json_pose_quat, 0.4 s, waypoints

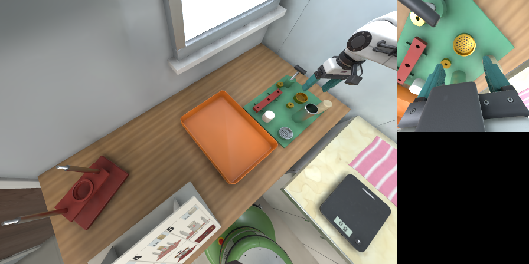R 712 -412 113, -1 1 -100, -33 -94 0, 74. Base. Head -17 69. Camera 496 178 569, 35 -11 -93, -30 -96 0
{"arm": {"position": [0.712, -0.412, 0.113], "rotation": [0.003, -0.986, 0.166, 0.004], "gripper": 0.074}, "base": [0.000, 0.000, 0.000], "head": [-0.300, 1.201]}

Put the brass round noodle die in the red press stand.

{"arm": {"position": [0.721, -0.425, 0.069], "rotation": [-0.001, -0.983, 0.186, -0.001]}, "head": [-0.300, 1.199]}
